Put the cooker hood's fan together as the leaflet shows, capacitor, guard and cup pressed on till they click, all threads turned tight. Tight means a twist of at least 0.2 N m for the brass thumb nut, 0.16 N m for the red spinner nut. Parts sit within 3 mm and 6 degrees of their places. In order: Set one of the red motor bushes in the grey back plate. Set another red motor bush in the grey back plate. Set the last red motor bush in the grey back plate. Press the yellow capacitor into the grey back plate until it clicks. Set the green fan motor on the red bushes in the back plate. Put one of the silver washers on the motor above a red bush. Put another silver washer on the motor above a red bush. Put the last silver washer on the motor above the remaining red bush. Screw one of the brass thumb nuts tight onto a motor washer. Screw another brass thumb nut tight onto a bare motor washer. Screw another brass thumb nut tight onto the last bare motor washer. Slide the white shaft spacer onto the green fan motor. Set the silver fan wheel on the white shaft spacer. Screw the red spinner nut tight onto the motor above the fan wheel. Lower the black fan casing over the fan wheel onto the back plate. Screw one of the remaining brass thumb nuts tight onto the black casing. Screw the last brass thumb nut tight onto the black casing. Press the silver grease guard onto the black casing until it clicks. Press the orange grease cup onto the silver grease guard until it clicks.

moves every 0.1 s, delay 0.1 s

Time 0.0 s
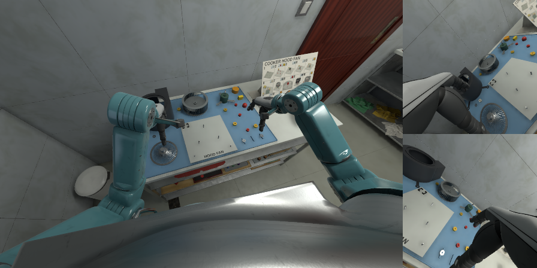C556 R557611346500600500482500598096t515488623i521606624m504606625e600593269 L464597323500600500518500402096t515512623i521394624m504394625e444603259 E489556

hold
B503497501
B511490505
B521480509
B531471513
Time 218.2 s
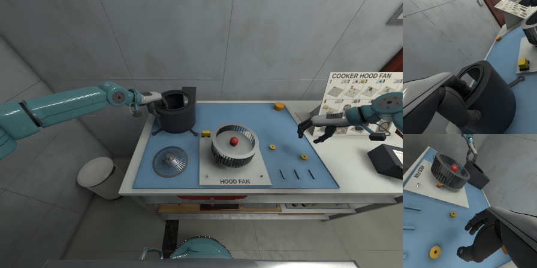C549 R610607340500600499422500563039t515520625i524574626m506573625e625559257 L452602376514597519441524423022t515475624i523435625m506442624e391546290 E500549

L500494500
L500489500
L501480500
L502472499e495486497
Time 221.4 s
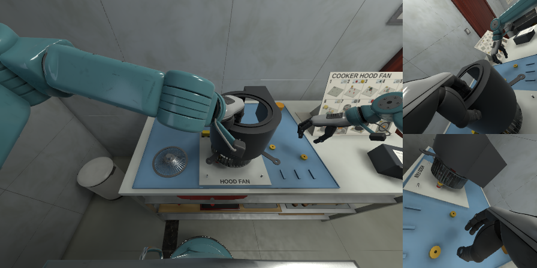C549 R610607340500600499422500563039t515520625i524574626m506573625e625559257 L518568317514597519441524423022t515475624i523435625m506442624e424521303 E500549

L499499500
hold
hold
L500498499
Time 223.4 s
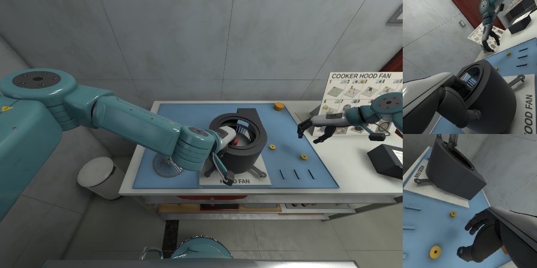C549 R610607340500600499422500563039t515520625i524574626m506573625e625559257 L518594317512597520442523422022t515475624i523435625m506442624e427537306 E500549

hold
L499498500
L499499501503499499500
hold
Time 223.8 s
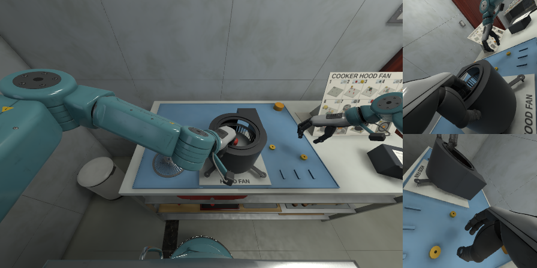C549 R610607340500600499422500563039t515520625i524574626m506573625e625559257 L517594317512597520442523422022t515475624i523435625m506442624e427538306 E500549

hold
hold
hold
L501499499501500498500
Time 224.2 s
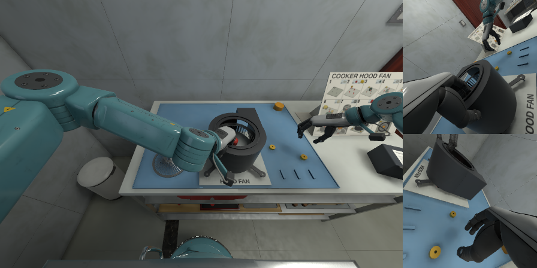C549 R610607340500600499422500563039t515520625i524574626m506573625e625559257 L517594317512597521443523422022t515475624i523435625m506442624e428538306 E500549

L501501499501500497500
L500502500
L500503500
L500504499
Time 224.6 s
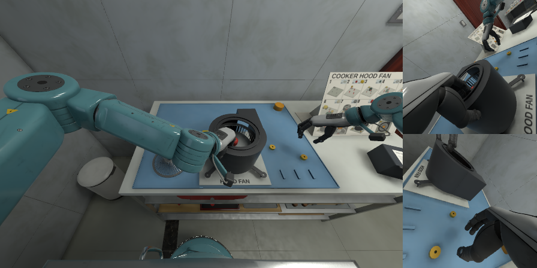C549 R610607340500600499422500563039t515520625i524574626m506573625e625559257 L518596317513597520443524421022t515475624i523435625m506442624e427539306 E500549

L500504499
L500503500
L500503500
L500504500
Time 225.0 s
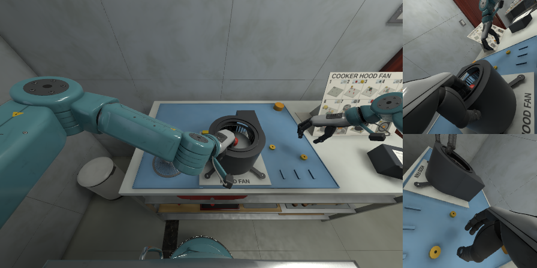C549 R610607340500600499422500563039t515520625i524574626m506573625e625559257 L518598317513597520443524421022t515475624i523435625m506442624e428541306 E500549

L500504500
L500504500e501500500
L500503499m500510496e501500500
Le500502500
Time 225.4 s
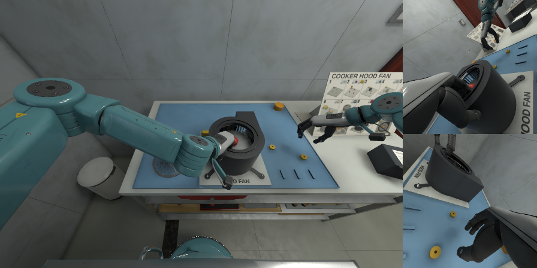C548 R610607340500600500422500563039t515520625i524574626m506573625e625559257 L518600317513597521443524422022t515475624i523435625m506442623e428541306 E500549

hold
hold
Lt504469489m499509497
L500502500499501500500t502484496i499507498m499505499
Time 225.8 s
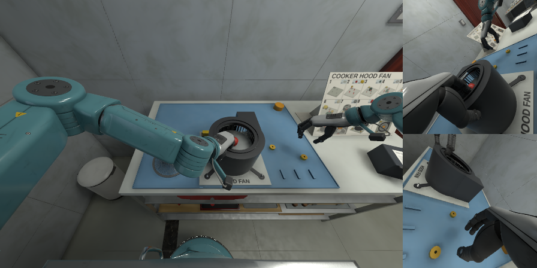C549 R610607340500600499422500563039t515520625i524574626m506573625e625559257 L518600317513597521443524421022t515475624i523435625m507442623e428541306 E500549

L500500500t500501500i500500501m500501500
Li500499500m500499500
Lt500501500i500499500m501498500
Li500499499m500497500
